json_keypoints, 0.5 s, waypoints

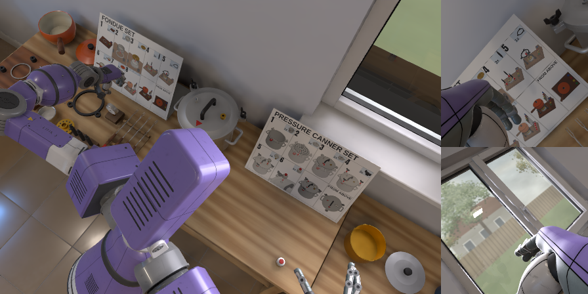R 358 -301 512, 51 86 -7, 84 -47 27, 96, tips 15 -12 123, 21 106 124, 4 106 125, -13 107 122. L 215 632 211, -5 17 -98, -95 -32 0, 38, tips 15 -20 124, 23 -73 125, 6 -73 125, -10 -40 66. Base. Camera 73 -234 1335, 28 35 -90, 84 -55 5
{"right": {"points": [297.3, -404.4, 520.8, 309.5, -273.9, 496.5, 406.8, -328.7, 527.9], "thumb": [15.0, -12.0, 123.1], "index": [21.1, 105.6, 124.2], "middle": [4.0, 106.3, 125.3], "ring": [-12.5, 106.7, 121.6]}, "left": {"points": [221.2, 611.1, 329.4, 187.4, 622.3, 211.2, 242.3, 640.7, 211.4], "thumb": [15.2, -20.2, 124.0], "index": [23.4, -72.8, 125.2], "middle": [5.9, -73.4, 125.0], "ring": [-10.1, -40.2, 66.0]}, "base": [0.0, 0.0, 0.000]}

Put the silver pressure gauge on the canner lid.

{"right": {"points": [297.2, -403.8, 521.2, 309.4, -273.4, 496.8, 406.7, -328.2, 528.2]}, "left": {"points": [179.6, 649.3, 226.0, 152.6, 637.0, 106.2, 205.5, 660.8, 105.9], "thumb": [15.9, -19.9, 124.1], "index": [23.4, -73.4, 125.2], "middle": [5.9, -73.0, 125.0], "ring": [-10.0, -40.2, 65.4]}, "base": [0.1, -0.2, 0.000]}
